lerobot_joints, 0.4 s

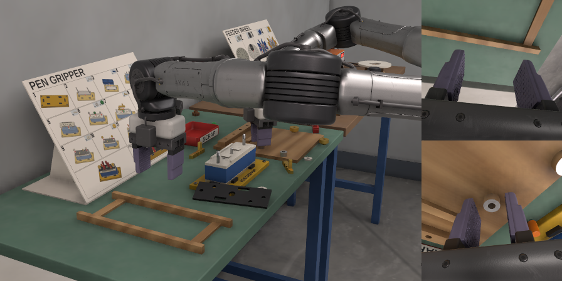R joints 101 56 -118 108 90 -70 23, 489 -313 37, 0 0 -100, -45 89 0, 33. L joints 100 27 -106 71 102 -83 114, 644 188 138, 0 0 -100, -95 31 0, 62. Torso joints 286. Base. Camera 379 1118 518, 16 -93 -32, -99 -17 0
{"right_j1.pos": 100.7, "right_j2.pos": 56.0, "right_j3.pos": -118.3, "right_j4.pos": 107.9, "right_j5.pos": 90.1, "right_j6.pos": -69.7, "right_j7.pos": 23.5, "right_grip.pos": 35, "left_j1.pos": 100.3, "left_j2.pos": 27.5, "left_j3.pos": -106.0, "left_j4.pos": 71.2, "left_j5.pos": 102.2, "left_j6.pos": -82.5, "left_j7.pos": 113.5, "left_grip.pos": 66, "t1.pos": 285.6, "forward.pos": 0.0, "left.pos": 0.0, "turn_left.pos": 0.0}

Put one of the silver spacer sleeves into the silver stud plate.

{"right_j1.pos": 100.4, "right_j2.pos": 55.3, "right_j3.pos": -119.9, "right_j4.pos": 107.4, "right_j5.pos": 89.5, "right_j6.pos": -67.8, "right_j7.pos": 23.7, "right_grip.pos": 35, "left_j1.pos": 100.3, "left_j2.pos": 27.4, "left_j3.pos": -106.0, "left_j4.pos": 71.2, "left_j5.pos": 102.2, "left_j6.pos": -82.5, "left_j7.pos": 113.5, "left_grip.pos": 66, "t1.pos": 285.9, "forward.pos": 0.0, "left.pos": 0.1, "turn_left.pos": 0.0}
